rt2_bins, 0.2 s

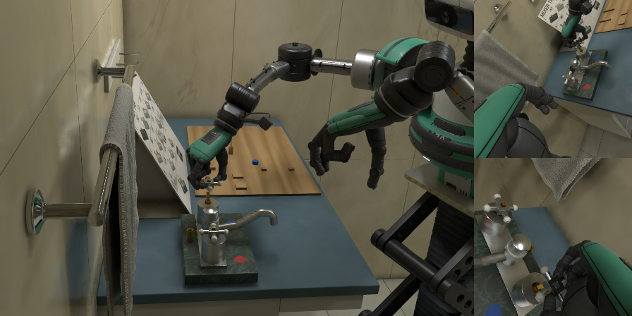R 593 -223 118, -1 -1 -100, 97 23 -1, 14, tips 17 26 107, 18 65 108, 7 45 63, -10 43 56, -22 42 51. L 531 175 320, 0 0 -100, -49 87 0, 69, tips 15 -4 125, 24 -89 126, 6 -89 126, -10 -40 66, -21 -39 60. Base. Camera 1053 780 669, -43 -81 -39, -89 45 5

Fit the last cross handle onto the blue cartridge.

0 130 131 122 128 128 128 255 128 128 128 128 128 128 128 128 128 128 128 128 128 128 128 128 128 128 128 128 128 71 128 128 128 128 128 128 128 128 128 128 128 128 128 128 128 128 128 128
